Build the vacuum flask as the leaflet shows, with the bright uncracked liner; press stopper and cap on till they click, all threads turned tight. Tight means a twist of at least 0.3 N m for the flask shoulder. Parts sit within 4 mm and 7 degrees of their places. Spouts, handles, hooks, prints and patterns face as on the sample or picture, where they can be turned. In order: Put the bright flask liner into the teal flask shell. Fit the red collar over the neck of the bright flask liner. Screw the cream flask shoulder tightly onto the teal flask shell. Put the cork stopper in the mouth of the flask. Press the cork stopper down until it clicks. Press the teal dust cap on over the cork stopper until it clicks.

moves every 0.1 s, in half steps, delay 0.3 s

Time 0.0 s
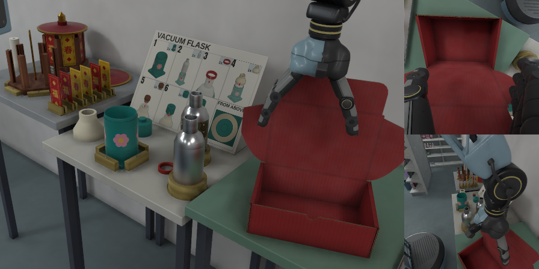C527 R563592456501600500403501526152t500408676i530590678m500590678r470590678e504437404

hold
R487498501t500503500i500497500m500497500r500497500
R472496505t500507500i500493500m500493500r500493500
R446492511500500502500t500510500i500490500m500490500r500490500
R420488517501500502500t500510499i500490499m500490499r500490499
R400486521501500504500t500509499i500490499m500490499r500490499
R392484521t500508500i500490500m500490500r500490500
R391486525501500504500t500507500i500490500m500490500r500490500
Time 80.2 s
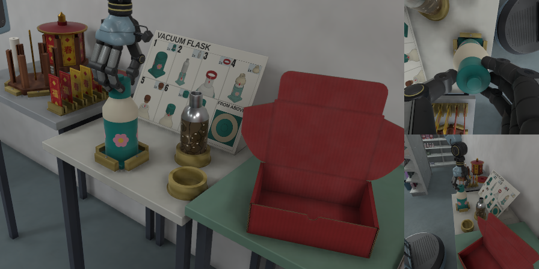C527 R451602523497600497440496420053t500464675i530525676m500540678r470527677e389439506

hold
R499518498
R499510498
R499502498
R499496498
R500496498
R500496500
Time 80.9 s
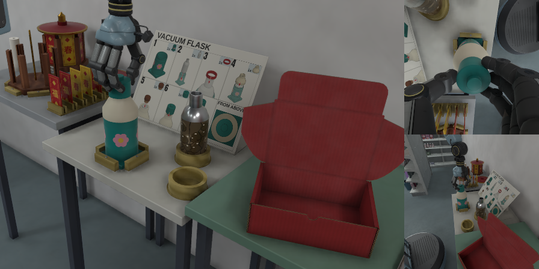C527 R451602523497600496441495420053t500464675i530525676m500540678r470527677e389438506

hold
hold
R500498500
Rt500523493i500491497m500483497r500489497
R500502500t500508498i500497499m500494499r500496499
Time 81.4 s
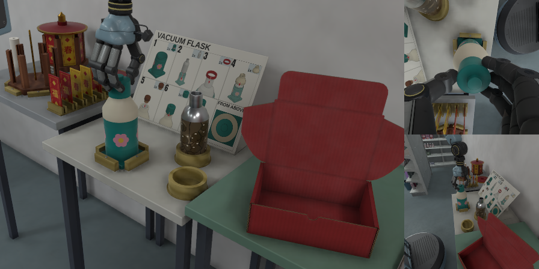C527 R451602523497600496441496420053t500464675i530526677m500541678r470528678e389438506

R500504500t500499500i500501500m500501500r500501500
hold
Ri500501500m500501500r500501500
Rt500501500i500502500m500501500r500501500
Rt500498500i500504500m500503500r500504500
Rt500494500i500511501m500507500r500511500
R499500498t500488500i500520501m500509500r500519500
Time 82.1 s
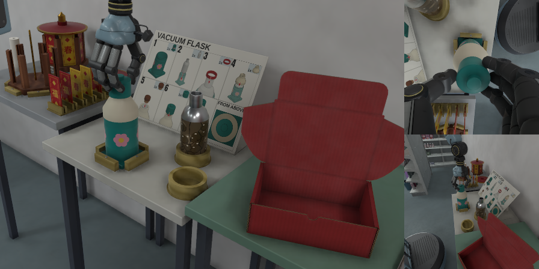C527 R451602523498600497441496420058t500462675i530527677m500543678r470529678e389438506

R500482498t500486500i500518501m500511500r500517500
R500460500t500491500m500507500
R500430500t500496500m500503500r500504500e471458474
R500410500m500499500
R500406502m500498500
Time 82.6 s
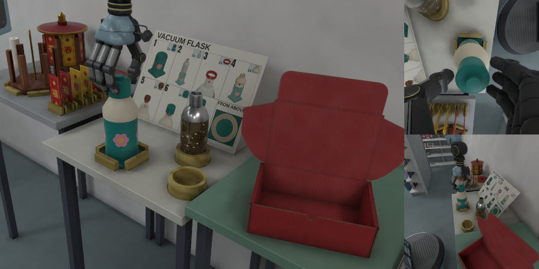C527 R451601522498600497441496420076t500452676i530544678m500551678r470545678e389437505

R500416500m500497500
R500436500m500497500
R500458500m500497500
R500480500m500497500
hold
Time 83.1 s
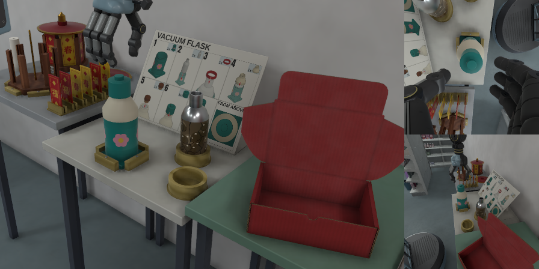C527 R451579523498600497441496420080t500449676i530549678m500553678r470549678e381422495

R502500500
hold
hold
hold
hold
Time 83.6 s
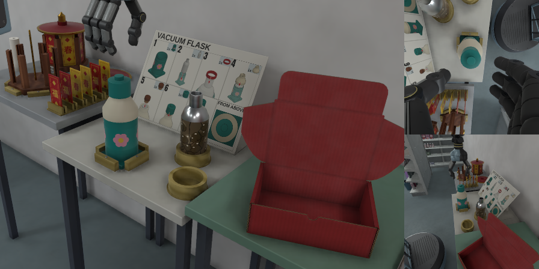C527 R451575523498600497441496420078t500449676i530549678m500550678r470549678e380421494

hold
hold
hold
hold
hold
